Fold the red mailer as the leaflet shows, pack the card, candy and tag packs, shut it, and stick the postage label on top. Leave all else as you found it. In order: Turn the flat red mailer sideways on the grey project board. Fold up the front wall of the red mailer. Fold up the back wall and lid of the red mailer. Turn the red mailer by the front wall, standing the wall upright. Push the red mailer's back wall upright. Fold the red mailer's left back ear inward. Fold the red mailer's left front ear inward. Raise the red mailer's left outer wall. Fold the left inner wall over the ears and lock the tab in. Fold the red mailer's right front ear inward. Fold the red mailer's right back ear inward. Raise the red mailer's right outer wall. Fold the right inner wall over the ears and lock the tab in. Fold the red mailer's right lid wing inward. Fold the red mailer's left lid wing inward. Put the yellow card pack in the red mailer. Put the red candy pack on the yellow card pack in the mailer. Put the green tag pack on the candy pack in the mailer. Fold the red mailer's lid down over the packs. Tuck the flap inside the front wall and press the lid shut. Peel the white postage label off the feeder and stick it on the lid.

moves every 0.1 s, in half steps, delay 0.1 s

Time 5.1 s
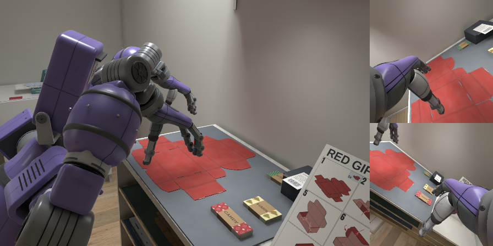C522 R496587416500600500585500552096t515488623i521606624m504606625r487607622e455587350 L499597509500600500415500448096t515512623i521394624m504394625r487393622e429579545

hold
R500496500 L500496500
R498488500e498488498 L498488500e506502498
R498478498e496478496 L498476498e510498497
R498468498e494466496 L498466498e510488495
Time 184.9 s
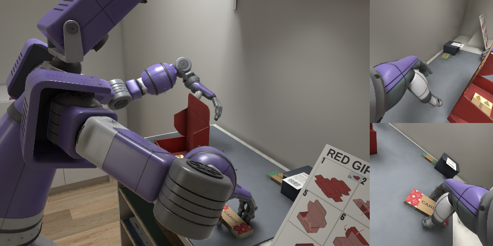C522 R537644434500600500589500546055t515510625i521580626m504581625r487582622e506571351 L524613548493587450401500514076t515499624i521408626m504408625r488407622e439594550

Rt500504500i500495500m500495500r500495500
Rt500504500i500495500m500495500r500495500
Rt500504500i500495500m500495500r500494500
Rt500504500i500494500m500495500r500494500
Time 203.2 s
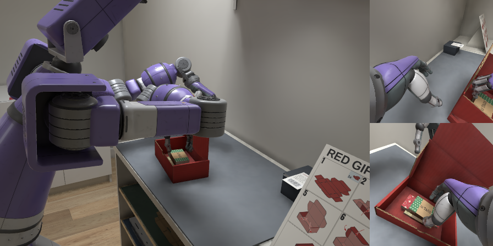C522 R499628511500600500594500534054t515512624i521582626m504580625r487581621e517572439 L524612548493587450401500514076t515499624i521408626m504408625r488407622e439594550

R497486500
hold
R500500500m500501500
R500498500 L500498500
R500488500e497524493 L500486500e504490495
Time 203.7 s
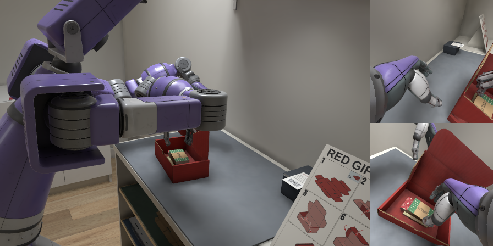C522 R498623511500600499594500534054t515512624i521582626m504581625r487581621e517568440 L524613548493587450401500514076t515499624i521408626m504408625r488407622e439594550

R502470501501500498500e490540490 L500468500501500498500e507476487
R503456500e481536489 L500452500e509460484
R501444498501500498500e475524490 L500442500e509448484
R500442500e470516493 L500442500500500500500e509444484
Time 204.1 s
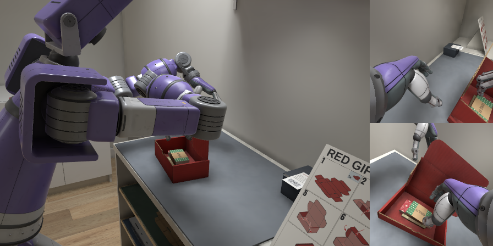C522 R499616511500600500594500534054t515512624i521582626m504581625r487581621e515573438 L524606548494587451401501514076t515499624i521408626m504408625r488407622e440589548

R500452500e470504493 L500448500e506446485
R500460500e469500492 L500458500e504448484
R500462500e461504492 L500464500e504446481
R497474500e455510490 L500478500e505446476
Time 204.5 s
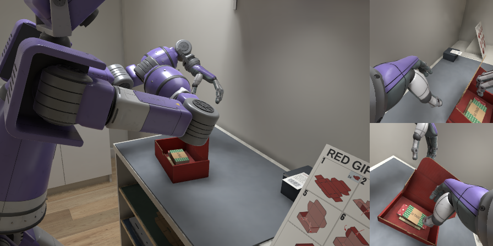C522 R499605511501600500594499534054t515512624i521582626m504581625r487581621e509575437 L524594548494587451401502514076t515499624i521408626m504408625r488407622e442577545

R498496499499500502500e453524491 L498498499499500502500e505462479
R498508499e469528495 L498512499e504488488
Re487520501 L500510500500500503500e502504497
hold
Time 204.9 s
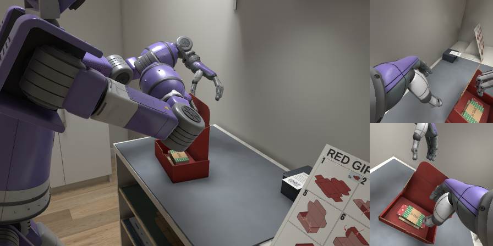C522 R499603511499600499594501535054t515512624i521582626m504581625r487581621e500579435 L524593548493586450401501514076t515499624i521408626m504408625r488407622e442569541

hold
hold
B500503499
B499508497
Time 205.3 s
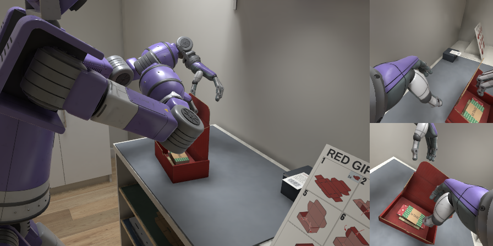C522 R498603511500600500594500535054t515512624i521582626m504581625r487581621e500580435 L524593548493587451401500514076t515499624i521408626m504408625r488407622e443570541

B498515493
B497521490
B495527488
B495531486
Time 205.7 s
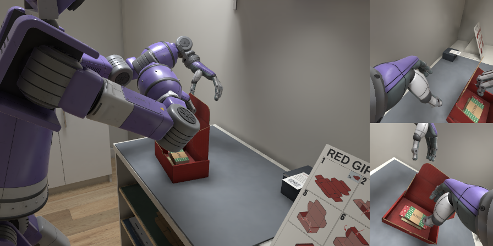C522 R497603513500600500594500533054t515512624i521582626m504581625r487581621e497580438 L522593550492587451401500516076t515499624i521408626m504408625r488407622e441570545

B495533485
B494535484
B494534485
B495532485
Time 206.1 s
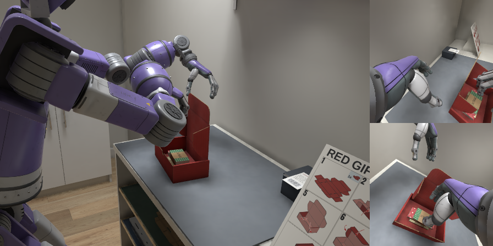C522 R491603521500600500596500529054t515512624i521582626m504581625r487581621e488580446 L519593556490587451402500520076t515499624i521408626m504408625r488407622e437570554

B496529487
B496524489
B497517492
B498510495
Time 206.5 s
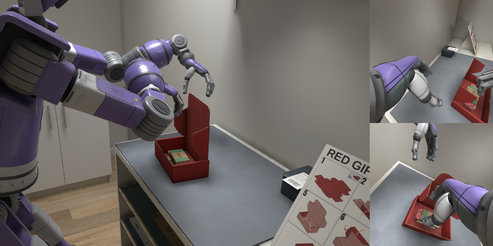C522 R487603528500600500597500525054t515512624i521582626m504581625r487581621e481579453 L515593563488587452403500524076t515499624i521408626m504408625r488407622e434570563

hold
hold
hold
R500500500
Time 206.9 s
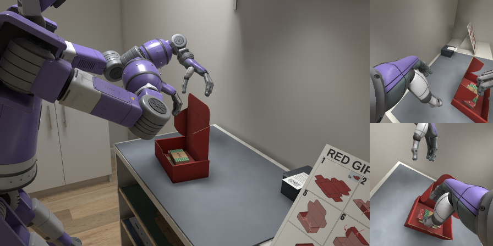C522 R486603529500600500597500524054t515512624i521582626m504581625r487581621e479579454 L515593563488587452403500525076t515499624i521408626m504408625r488407622e434570565

hold
hold
hold
Rt499497500m500499500
Rt497483500i500495499m500495500r500496500 L500500500
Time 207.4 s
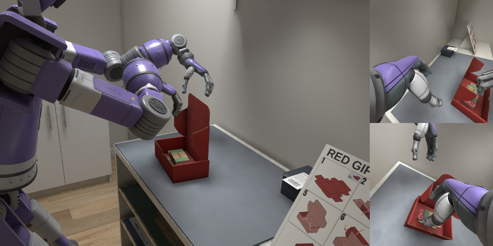C522 R486603529500600500597500524054t515512624i521582626m504581625r487581621e479579454 L515593563487587452403500525076t515499624i521408626m504408625r488407622e434570565

hold
Rt497484499
Rt498490498
hold
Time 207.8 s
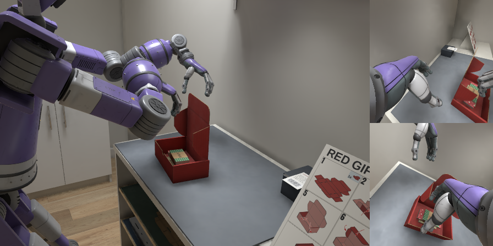C522 R486603529500600500597500524071t511491624i521577625m504576625r487578621e479579454 L515593563488587452403500525076t515499624i521408626m504408625r488407622e434570565

hold
hold
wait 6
Re511484497
R498500499e529456493
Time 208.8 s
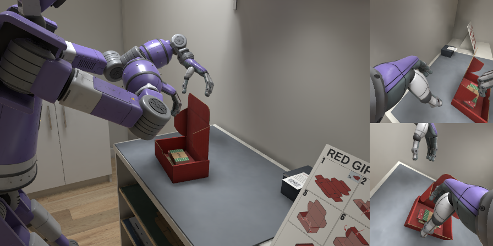C522 R486603529500600500597500524073t511489623i520577625m504576625r487578621e479579454 L515593563488587452403500525076t515499624i521408626m504408625r488407622e434570565

Re540432490
Re539420492
Re532414495
Re526414499
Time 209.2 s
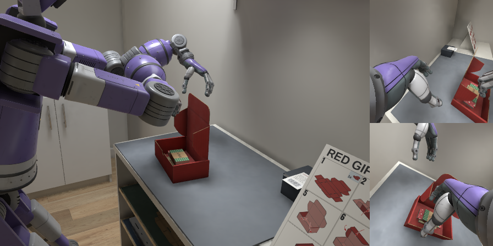C522 R486603529500600500597500524073t511489623i521577625m504576625r487577621e486567453 L515592563488587452403500525076t515499624i521408626m504408625r488407622e434570565

Re521410503
Re512410507
Re505406512
Re497404514
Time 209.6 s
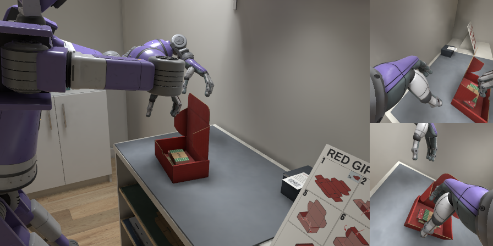C522 R486603529500600500597500524073t511489623i521577625m504576625r487577621e491548453 L515593563487587452403500525076t515499624i521408626m504408625r488407622e434570565

Re487404518
Re478404522
Re476420523
R500500500e482452515
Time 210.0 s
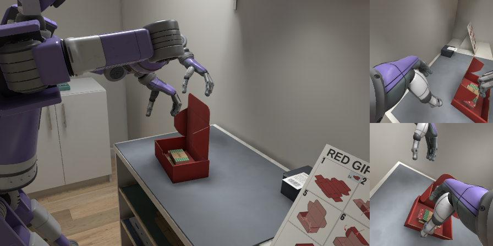C522 R486603529500600500597500524073t511489623i521577625m504576625r487577621e487524459 L515592563488587452403500525076t515499624i521408626m504408625r488407622e434569565

Re493480505
hold
hold
hold
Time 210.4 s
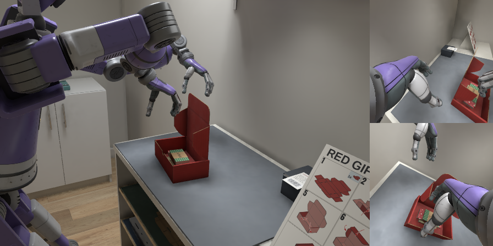C522 R486603529500600500597500524073t511489623i521577625m504576625r487577621e486521459 L515593563487587452403500525076t515499624i521408626m504408625r488407622e434570565

R479534472503496486500e507526499 L507510476497498501500t500495500i500503500m500505500r500504500
R457568446507492472500e513570501 L515522453495498502500t500490500i500509500m500511500r500510500
R445584435510490466500e516608500 L517528441493498501500t500489500i500510500m500512500r500511500
R448578438512492466500e507626499 L518522444493496501500t500489500i500510500m500512500r500511500
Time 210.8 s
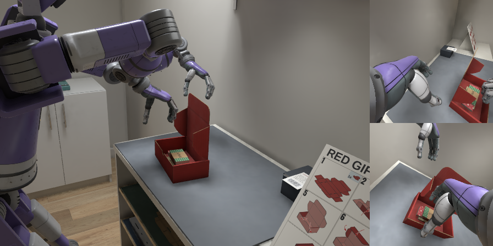C522 R482610523510599502596490527073t511489623i521577625m504576625r487577621e487528459 L516595558487586450403500524066t515494625i521412626m504413625r488412622e434572563

R446584437512492466500e497642498 L516530443492496502500t500490500i500511500m500507500r500511500
R448580441511490467500e485640494 L516526443495496502500t500492500i500505500m500505500r500505500
R469568457507492476500e484610488 L515526444495496502500t500498500i500506500m500504500r500504500
R492556477504496484500e486578480 L514526443493496501500t500501500i500502500m500501500
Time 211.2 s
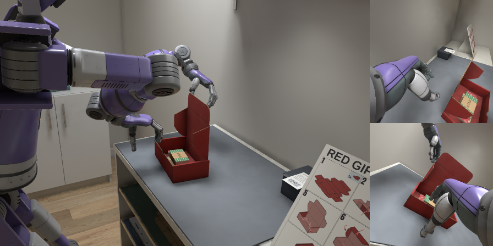C522 R471628510535593513587463531073t511489623i521577625m504576625r487577621e486561458 L520601544488583445402500521040t515481625i521425626m504425625r488425622e435580557

R514542496e493550475 L511526444493496501500t500495499i500506499m500502500
R520536505e497536473 L506528444495498502500t500498500i500501500m500501500
R516520504e501518482 L486520455500506500500t500495499i500503499m500502499
L471502465506512497500t500501500i500499500m501500500
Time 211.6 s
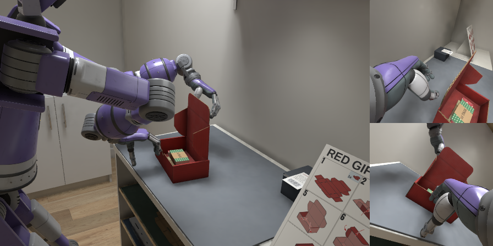C522 R474636509540591514585458531073t511489623i521577625m504576625r487577621e485569453 L522606533488580442402500520035t515478624i521429625m504428625r488427622e434585552

Rm501500501 L464500470514520496500m500499500
L465500469516526495500m500499500
L468504468516528495500i500499500
Rm500501500 L467508465517528494500
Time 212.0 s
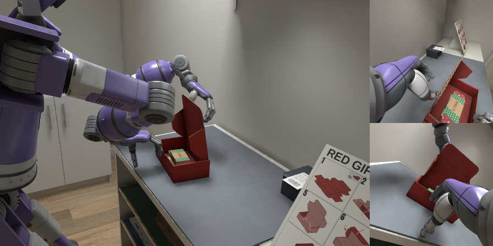C522 R474637509539591515585458532073t511489623i521577625m504576626r487577621e485569453 L516607527484585450405501532035t515478624i521428625m504427625r488427622e431588552

Rm499501499 L467510465518528492500
Rm498502499 L466514467517528491500
L468518468515528490500
Rm499504500 L471520470515528490500t501502501
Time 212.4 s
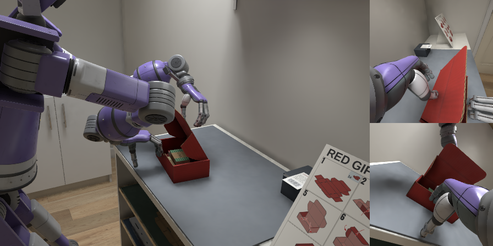C522 R474637509539591515585458532073t511489623i521577625m504575625r487577621e485569453 L508609521480592466414500551035t514478624i521428625m504427625r488427622e429590552

Rm500504501 L479518477514524492500
R498500499m502503502 L484516484510518494500
R484498496m503502502e494518494 L488514489506514494500t502500500
R469494489m503499502e492532486 L491514492506512494500
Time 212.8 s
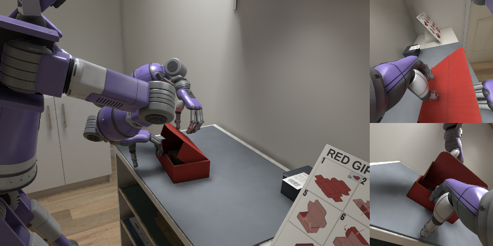C522 R474636509540591515585458531074t511489623i521577625m503579625r487577621e485569453 L503613516481596479424500566037t514480625i521428625m504427625r488427622e427592551

R469488482m500497500e493530480 L492512493505510496500
R478482478499500502500m499497499e498520476 L494510494505510496500
R475480484500498504500e490550448 L498510496503508495500t501499500
R477482480500498504500m499500499e463604399 L498512496503508495500
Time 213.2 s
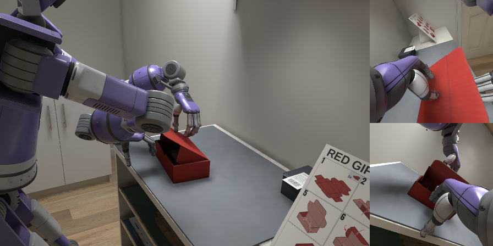C522 R468634506539591514585458532073t511489623i521577625m505577626r487577621e484574449 L502615515483597484430500572037t515480625i521428625m504427625r488427622e426593551

R485480473499502502500e446610392 L498512496505508496500
R485474466499502502500e435590408 L503520495507514492500
R476470466498500503500e428578420 L510536499510520487500t500499500
R480478475e446552449 L521540503511524485500t499499500
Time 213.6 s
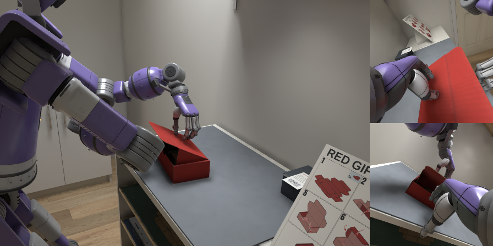C522 R463629500536592513587462532073t511489623i521577625m504577625r487577621e475594430 L502618514487598489436500577036t516479625i521428625m504427625r488427622e426593551

Re475522479 L529536505511524485500
L536532509511520485500t499500500
R502502501 L538528510508516486500
L526520508505512491500
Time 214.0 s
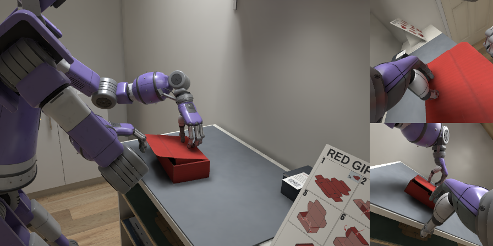C522 R461626497535593513587463532073t511489623i521577625m504577625r487577621e467601423 L508626515496600498449500586035t516478625i521428625m504427625r488427622e429592549

Lt498501500
hold
hold
Lt496500499
hold
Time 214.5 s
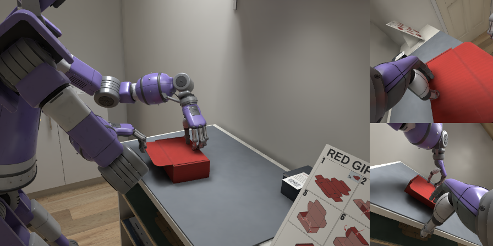C522 R461627497535593513587463532073t511489623i521577625m504577625r487577621e467601423 L511628516500600500454500589036t517479625i521428625m504427625r488427622e432590548

R514492503501500498500e500500496
R543476513502500497500e498502483 Lm500499500
R571466524503498495500e493504475 Lt501496500i500501500m500501500
R588470531e496500482 Lt502492500i500504500m500502500
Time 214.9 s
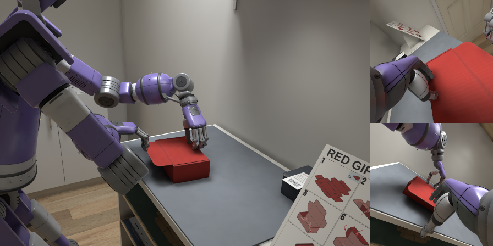C522 R465624498536592513586461532073t511489623i521577625m504577625r487577621e467601422 L511628516500600500454500589036t513479624i521429625m504427625r488427622e432591548

R592478532 Lt502489498i499506499m500503499
R593480534501500498500 Lt502492499i499505500
R579488531 Lt500507501i500498500m500499501
R541508516 Li500496501
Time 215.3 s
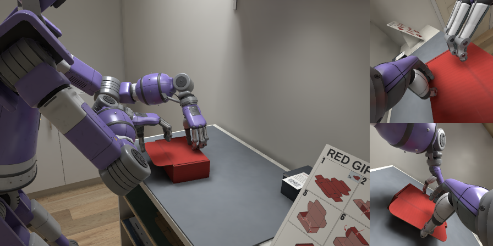C522 R484619505538592514586460532073t511489623i521577625m504577625r487577621e470599420 L511628516500600500454500589024t515469623i521431625m504430624r488427622e432591548

R510522506501500498500 Li500495501
R496528500503500495500 Lt500506501m500499500
R497530498504500493500e493506492 Li500495501
R502530501502500492500e495504493 Lt500504501
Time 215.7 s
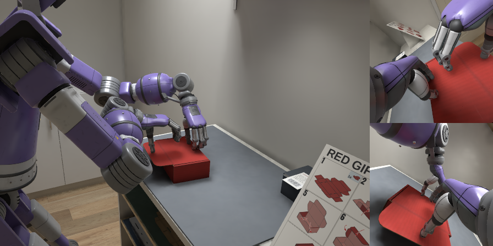C522 R489623507540590515585457532073t511489623i521577625m504577625r487577621e469599419 L511628516500600500454500589033t515477624i521430625m504428625r488427622e432591548

R510528503503500490500t500499500e494504494 Li500495500
R513526505503500490500e496504495 Li500495500
R516522504503500490500t500501500 Lt499503500i500496500
Rt500503500 Lt499503500
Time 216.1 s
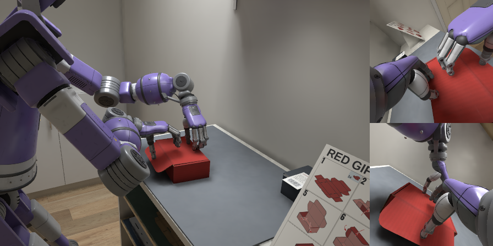C522 R490627508545588517582452531075t511487622i521577625m504577625r487577621e469600418 L511628516500600500454500589036t515478625i521426625m504428625r488427622e432591548

R501504498t500506501
R486502492t500510503 Lt499503500i500499501
R472500489t499506502 L509502505
R464500487t499506502 L528492511499498502500
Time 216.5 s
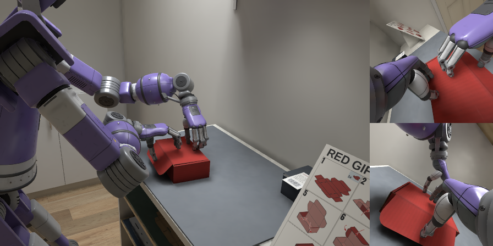C522 R490629507547587518581450531072t511490623i521577625m504577625r487577621e468600418 L511628516500600500454500589037t515479624i521426625m504428625r488427622e432591548

R466498488499500502500t499506501 L543492517498498503500t500499500i499500500
R474490490498500508500 L547508518497498505500t500498500i500502500
R483486493496500511500 L533526511497498505500
R492490498t500493498 L508534502498498503500
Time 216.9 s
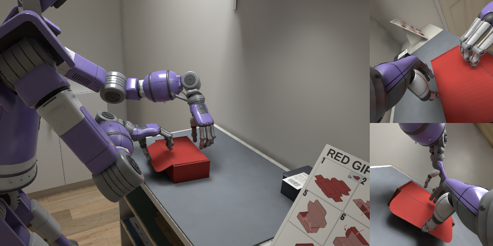C522 R483627505544588517583453531062t510500625i521577625m504577625r487577621e465602417 L520629519497600498454500589038t515480624i521426626m504428625r488427622e441583544

R497496501t500490498 L492530498499500502500t500499500i500501499
Rt501491498
Rt501495499m500499500 L498504499
hold
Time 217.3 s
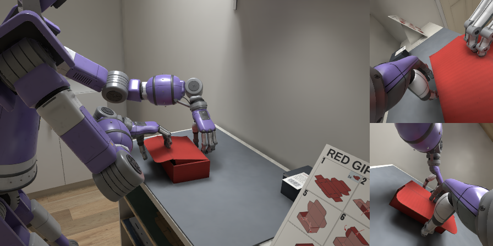C522 R482626505542589516584455532072t510490623i521577625m504577625r487577621e465602417 L519633519496600497453500588036t515479624i521428625m504428625r488427622e440584543

Rm500498500
R502502501
R508502502499500502500m500498499e509492500
R514502503500500504500
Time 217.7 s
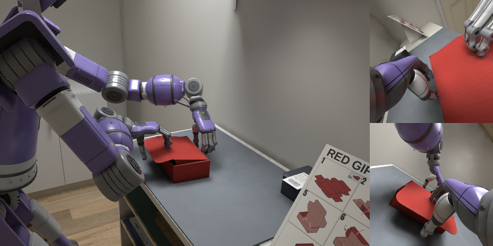C522 R482627505542590516584456532072t511489623i521577625m504575625r487577621e466602417 L519633519496600498453500588036t515479624i521428625m504428625r488427622e440584543

R518502505499500506500m500500499
R518502505m500502500
R515498506m500504501
R513494505500500496500m500503501
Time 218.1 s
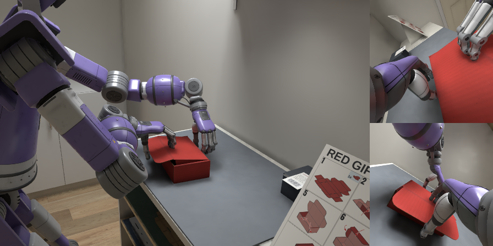C522 R486627506539591515585458532074t510488622i521577625m504577625r487577621e468600418 L519633519496600497453500588036t514479624i521428625m504428625r488427622e440584543

R511492504504500489500m500500501
R510490503506500485500t500504501
R512488502507500483500t500509502
R517484507507500483500t500510503 Lt502500500
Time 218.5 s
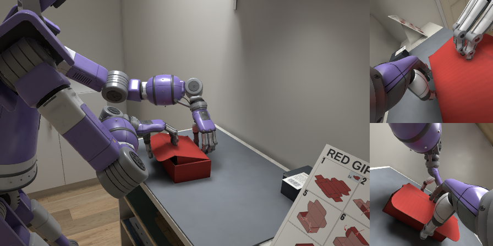C522 R488625507546587518581451531075t510487622i521577625m504577626r487577621e468600418 L519633519496600497453500588036t514479624i521428625m504428625r488427622e440584543

R521486507504500489500t500506502 Li500500501
R525488509t500506501m500499499e515490506 Lt503500500
R529492510498502503500t500507501i501499501e518486508
R529496510497500510500t500506501m500498499
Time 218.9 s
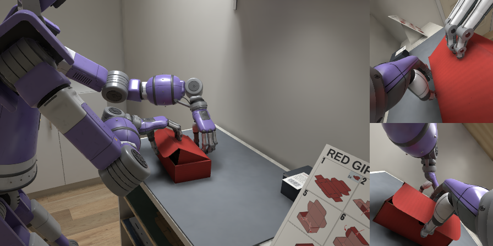C522 R492621508551584520578445530072t510490623i521577625m504577625r487577621e469599418 L519633519496600497453500588036t513479624i520427626m504428625r488427622e440584543

R528500511496500511500i501498502 Lt504500500i501501500
R528504511495500513500t499506502i501496501m500498501
R528508511492500518500i500495500m500497502
R526510508493500521500 Lt504500500i501501499
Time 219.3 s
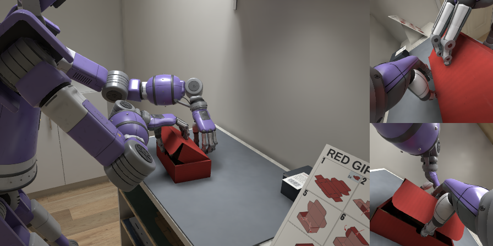C522 R498621510544588517582453531073t510490623i522577627m504577625r487577621e472597420 L519633519496600497453500588036t514479624i521428626m504428625r488427622e440584543

R518512505494500519500
R510514503492500518500t498498499i499500498m500499498
R502514501491500520500t498496498i498502498 Lt504500501
R500516500492500523500t498498499i498502498m500499498
